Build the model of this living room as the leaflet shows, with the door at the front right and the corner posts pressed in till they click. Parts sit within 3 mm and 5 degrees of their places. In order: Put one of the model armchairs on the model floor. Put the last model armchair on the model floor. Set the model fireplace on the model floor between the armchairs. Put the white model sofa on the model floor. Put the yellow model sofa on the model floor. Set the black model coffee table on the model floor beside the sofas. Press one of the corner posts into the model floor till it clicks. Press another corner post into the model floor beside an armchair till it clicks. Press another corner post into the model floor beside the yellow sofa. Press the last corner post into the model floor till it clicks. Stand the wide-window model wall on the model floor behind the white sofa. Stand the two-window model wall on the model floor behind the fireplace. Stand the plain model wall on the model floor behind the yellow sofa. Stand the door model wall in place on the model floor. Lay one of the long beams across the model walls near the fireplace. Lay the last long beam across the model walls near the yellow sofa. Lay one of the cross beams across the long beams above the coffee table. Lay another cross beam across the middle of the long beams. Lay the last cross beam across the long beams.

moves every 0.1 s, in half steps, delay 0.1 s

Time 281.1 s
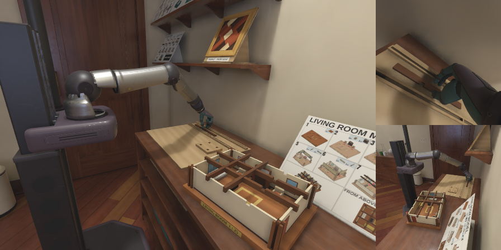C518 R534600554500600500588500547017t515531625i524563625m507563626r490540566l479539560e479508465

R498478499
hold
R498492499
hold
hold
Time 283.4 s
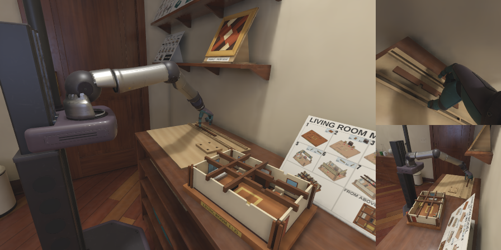C518 R534597554500600500588500547046t515505625i515587626m506544574r490540566l479539560e479506465

Rt500511500i500489500
Rt500509500i500488500
Rt500508500i500487500
Rt500509500i500494500
Rt500511499i500495499
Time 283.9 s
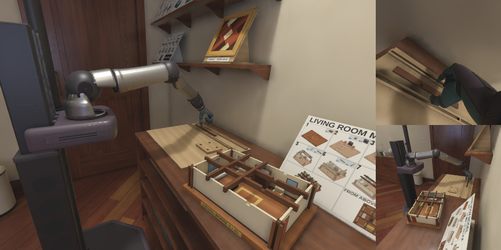C518 R534597554500600500588500547022t515519625i515568626m507544574r490540566l479539560e479506465

Rt500503499i500494499
Rt500505498i501490498m500500497r500500498l500500498
Rt500501500i500499500m499500500r499500500l501500500
Rt500506499i500498499m500500499r500500499l500500499
Rt500498501i499504501m500500502r500500501l500500501
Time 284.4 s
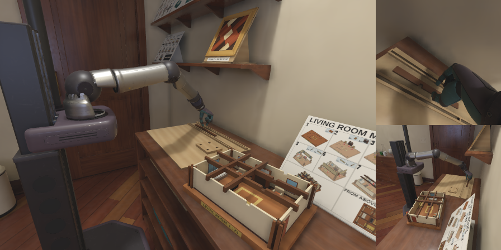C518 R534597554500600500588500547010t515527624i516561625m506544573r490540565l479539559e479506465

Rt500502500i500498500m500500499r500500499l500500499
Rt500498501i500503501m500500501r500500501l500500501
Rt500501500i500503500
R500502497
R500508497t500501500
R497514498
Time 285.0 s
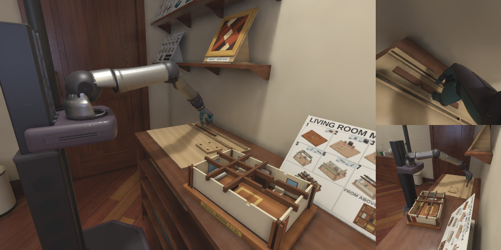C518 R534597554500600500588500547011t515528624i516564625m506544574r490540566l478539560e479506465

R497518498
R497516498498500499500
hold
hold
R500500497
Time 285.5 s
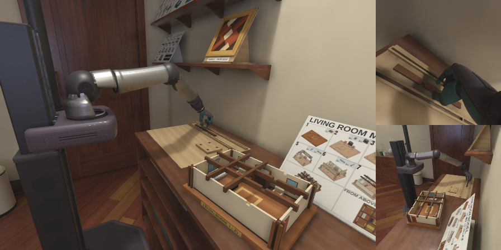C518 R534600554500600500588500547011t515528624i515565625m506544574r490540566l478539560e479508465

hold
hold
R501502498
R504506498
R503508500
R501510498
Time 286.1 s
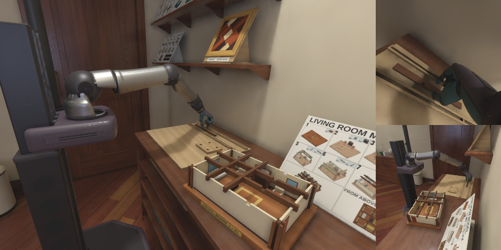C518 R534601554500600500588500547011t515528624i515565625m506544574r490540566l478539560e479509466

R500510497
R500510497
R500508497
R500510497
R500510497
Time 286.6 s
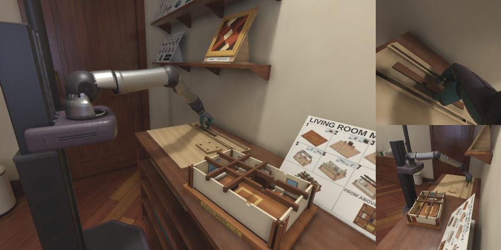C518 R534603554500600500588500547011t515528624i515565625m506544574r490540566l478539560e479511466

R500508497
R500506497
Ri499501501
hold
Ri499502501
hold
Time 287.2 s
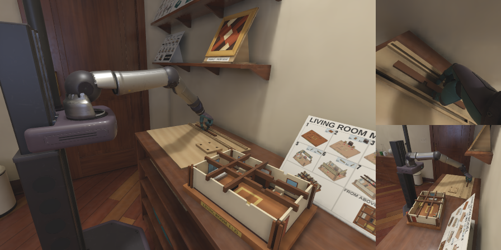C518 R535605554500600500588500547010t515528624i515564625m506544574r490540566l478539560e479512467

hold
Rt500505500i500496500
hold
Rt500505500i501495500
Rt500501500i500498500
Rt501505498i501494498m500500499r500500499l501500499
R497502498t501509497i502490497m500500497r500500497l501500497
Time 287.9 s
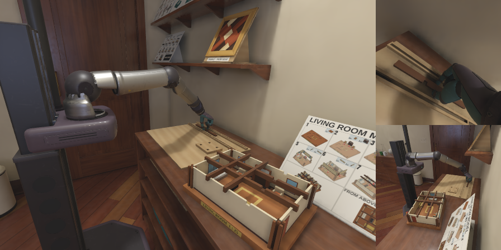C518 R535605554501600500588499547006t515531625i515562626m506544574r490540566l478539560e479512467

Rt501510497i502489496
Rm500500497r500500497l501500497
Rm500500497r500500497l501500497
Rm500500497r500500497
Rt501510497m500500497r500500497l500500498
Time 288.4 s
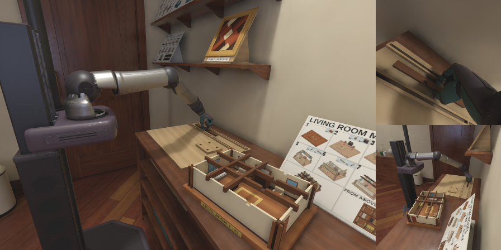C518 R535605554501600500588500547005t515532624i516561625m507544570r490540562l479539555e478512467

Ri501490497m500500497r500500497l500500498
R497494498
R497484498m500500497r500501498l500501498
R498470496
R500456497m500500497
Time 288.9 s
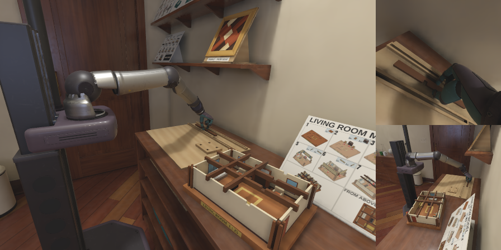C518 R535604554500600500588500547005t515533624i515561625m507544566r491540558l479540553e478512467

R497456490r499501499l500501499
R495466481
R488480457
R480486431m500501499r500501499l500501499
R474492401
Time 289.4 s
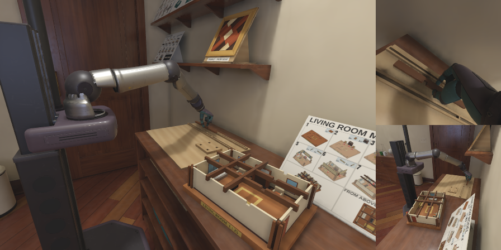C518 R534598551500600500588500547005t515533624i515561625m507544563r490541557l478541551e480505464

R467492380
R463494366
R461494362
R460494359
R460496359
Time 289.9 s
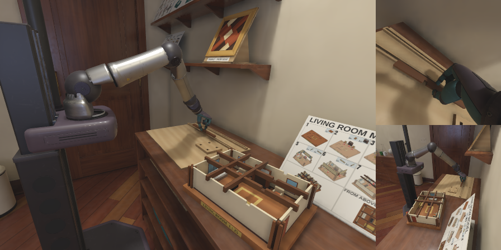C518 R528596527501600500588499547005t515533624i515561625m507545563r490542556l478542551e482488450

R461496362
R461496365e500454409
R463498369502498501500
R465498376
R468502386
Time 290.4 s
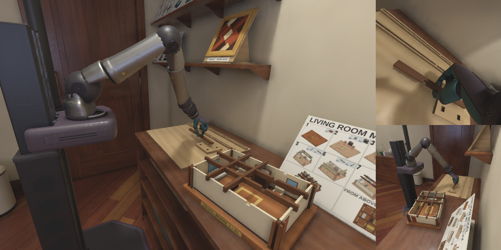C518 R521596501501600500588499547005t515533624i515561625m507545563r490542556l478542551e482476433

R471504404
R478510427
R486514456
R493514479
R496510492
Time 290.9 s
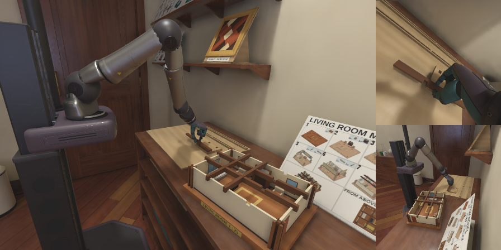C518 R517598485500600501588499548005t515533624i515561625m507545563r490542556l478542551e482474418

R498506496
hold
hold
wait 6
R499498502
hold
